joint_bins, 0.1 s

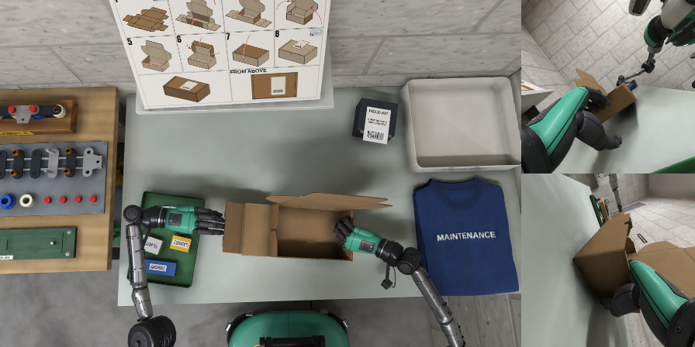R joints 38 52 -26 109 96 -45 -76, 569 -140 23, 58 29 -76, 0 93 36, 4, tips 15 32 124, 17 51 124, 4 51 125, -12 52 121, -27 53 108. L joints 79 43 -49 45 144 -104 -89, 573 254 104, -10 -71 -70, 10 69 -72, 63, tips 15 -8 124, 21 -86 125, 4 -86 125, -13 -87 122, -27 -88 109. Torso joints 155. Base. Camera 510 113 1211, 20 -1 -98, -3 -100 0

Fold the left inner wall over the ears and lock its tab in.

127 128 129 128 129 128 127 0 128 128 128 128 131 129 128 128 128 128 128 128 128 128 128 127 130 130 135 129 132 133 168 128 128 128 128 128 128 128 128 128 128 128 128 128 128 128 128 128 128 128
